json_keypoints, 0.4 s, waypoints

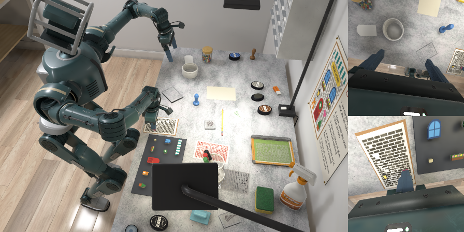R 387 -64 26, 0 0 -100, 4 -100 0, 0. L 414 312 183, 27 0 -96, 0 -100 0, 110. Base. Camera 663 -948 1086, -13 67 -73, 98 18 -2
{"right": {"points": [387.9, -63.1, 145.6, 386.9, -53.7, 25.6, 387.8, -73.7, 25.6]}, "left": {"points": [382.1, 311.9, 298.7, 414.5, 247.0, 183.1, 414.2, 377.0, 183.2]}, "base": [0.0, 0.0, 0.000]}

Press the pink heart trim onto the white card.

{"right": {"points": [387.3, -62.4, 132.7, 386.2, -53.1, 12.6, 387.1, -73.0, 12.7]}, "left": {"points": [382.1, 312.0, 298.8, 414.5, 247.2, 183.2, 414.2, 377.2, 183.3]}, "base": [0.0, -0.1, 0.000]}
